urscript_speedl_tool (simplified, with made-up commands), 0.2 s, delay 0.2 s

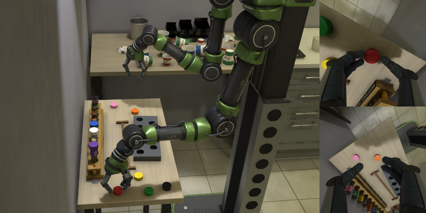R -83 911 1687, 0 100 0, 95 0 -32, 43, tips 0 -31 146, 12 30 146, -12 30 146. L -119 1076 1069, 0 100 0, -87 0 -49, 39, tips 0 28 146, 12 -28 146, -12 -28 146. Base. Camera 1984, 2 54 84, 100 -4 0

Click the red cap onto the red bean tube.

right: speedl(in_tool([0.000, 0.000, 0.000, 0.00, 0.00, 0.00]), a=5)
right: rq_move(167)
right: set_thumb([0.000, 0.000, 0.000])
right: set_index([0.000, 0.000, 0.000])
right: set_middle([0.000, 0.000, 0.000])
left: speedl(in_tool([0.002, -0.001, 0.001, 0.00, 0.00, 0.00]), a=5)
left: rq_move(222)
left: set_thumb([0.000, 0.002, 0.001])
left: set_index([0.000, -0.012, 0.000])
left: set_middle([0.000, -0.007, 0.005])
set_base([0.000, 0.000, 0.00])
